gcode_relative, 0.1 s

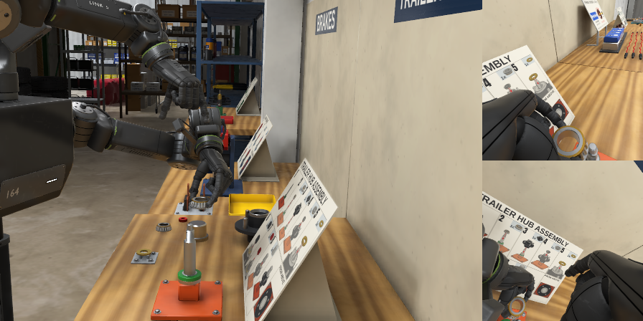R 456 73 1229, 0 0 -100, 100 0 0, 61, tips 13 -11 103, 13 89 104, 5 36 63, -9 34 56, -18 32 50. L 494 81 1057, -17 -51 -84, -95 32 0, 24, tips 12 -14 104, 13 -63 105, 5 -38 52, -9 -36 47, -19 -35 42. Base. Camera 953 -880 1368, -35 91 -21, 93 37 2

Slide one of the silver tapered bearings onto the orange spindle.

T1 G91 G1 X0.0 Y0.0 Z0.0 A0.0 B0.0 C0.0 S60.7
T2 G91 G1 X-1.0 Y-5.8 Z-3.2 A0.1 B0.0 C-0.4 S8.7
